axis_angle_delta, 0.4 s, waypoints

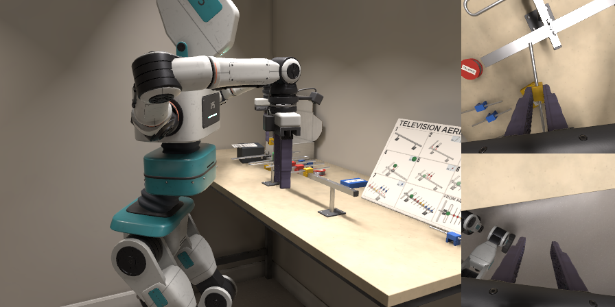R 400 -299 180, 0 0 -100, 35 -94 0, 46. L 280 427 153, 1 1 -100, -94 -34 -1, 19. Base. Camera 496 -1263 452, -22 95 -21, 98 22 -1

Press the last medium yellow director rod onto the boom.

left position: 4.4 -8.4 2.1; rotation: -0.01 0.00 1.00 23.7; gripper: 0.0
base: 0.0 0.0 0.0
